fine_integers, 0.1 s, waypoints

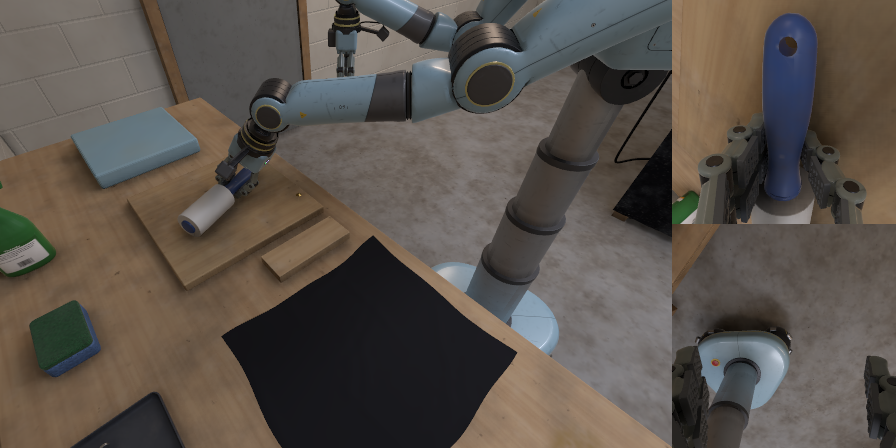R 515 -241 990, 0 0 -100, 0 -100 0, 104. L 731 160 937, 53 -10 -85, -79 31 -53, 21. Camera 465 713 1388, 7 -71 -70, -100 -8 -2
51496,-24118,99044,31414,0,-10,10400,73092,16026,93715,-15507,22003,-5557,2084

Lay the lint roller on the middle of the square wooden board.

51516,-24142,99099,31414,-1,-4,10400,73079,16088,93713,-15502,21988,-5540,3614
